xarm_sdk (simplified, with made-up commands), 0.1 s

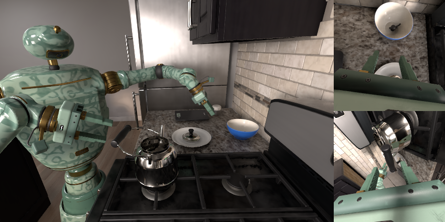R 479 8 1142, 38 81 -45, -41 -29 -87, 55. L 514 540 1056, 47 33 -82, 57 -82 0, 51. Camera 919 -151 1362, -68 64 -36, 70 72 -5
right.set_servo_cartesian([478.7, 8.4, 1142.3, -117.3, 13.0, -31.4])
right.set_gripper_position(425)
left.set_servo_cartesian([513.7, 540.1, 1055.7, -179.8, -35.1, 34.5])
left.set_gripper_position(397)

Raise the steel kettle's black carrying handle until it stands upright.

right.set_servo_cartesian([481.9, 15.3, 1137.8, -117.4, 13.0, -31.4])
left.set_servo_cartesian([513.7, 540.0, 1055.7, -179.8, -35.1, 34.5])
